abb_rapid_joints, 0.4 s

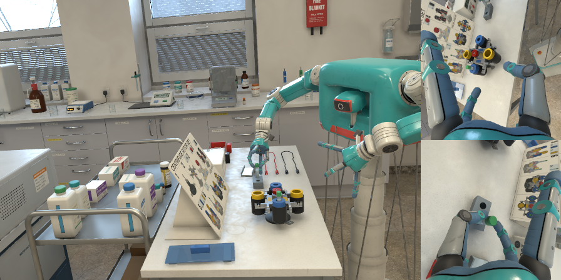R joints 20 66 -48 120 54 -31 94, 414 -225 87, 48 57 -67, 77 -64 1, 16, tips 0 -16 123, 96 0 109, 0 14 124, -92 0 112. L joints 48 96 -70 128 -50 25 -150, 369 263 213, 27 -72 -64, -93 -36 0, 60, tips 0 37 123, 96 0 109, 0 -37 123, -96 0 108. Torso joints 560. Base. Camera 1091 1239 679, -30 -91 -28, -94 33 -8
T_ROB_R: MoveAbsJ [19.9,66.1,-48.2,119.6,53.7,-30.7,93.8], vmax, fine, tool0;
T_ROB_R: g_MoveTo 16.4;
T_ROB_R: Set_thumb [0.0,-15.6,122.9];
T_ROB_R: Set_index [95.9,0.0,108.9];
T_ROB_R: Set_middle [0.0,14.2,123.6];
T_ROB_R: Set_ring [-92.1,0.0,112.2];
T_ROB_L: MoveAbsJ [48.0,95.7,-69.9,127.5,-50.3,24.6,-149.7], vmax, fine, tool0;
T_ROB_L: g_MoveTo 59.9;
T_ROB_L: Set_thumb [0.0,36.8,123.1];
T_ROB_L: Set_index [96.0,0.0,108.8];
T_ROB_L: Set_middle [0.0,-36.5,123.3];
T_ROB_L: Set_ring [-96.0,0.0,108.4];
Set_torso [560.4];
Set_base [0.0,0.0,0.0];

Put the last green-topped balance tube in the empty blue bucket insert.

T_ROB_R: MoveAbsJ [19.9,66.2,-48.1,119.6,53.7,-30.7,93.8], vmax, fine, tool0;
T_ROB_R: g_MoveTo 0.0;
T_ROB_R: Set_thumb [0.0,-9.3,120.5];
T_ROB_R: Set_index [95.1,0.0,109.7];
T_ROB_R: Set_middle [0.0,3.7,118.8];
T_ROB_R: Set_ring [-94.6,0.0,110.1];
T_ROB_L: g_MoveTo 60.0;
T_ROB_L: Set_index [95.3,0.0,109.2];
T_ROB_L: Set_middle [0.0,-36.5,123.2];
T_ROB_L: Set_ring [-95.7,0.0,108.8];
Set_base [0.2,0.0,0.0];
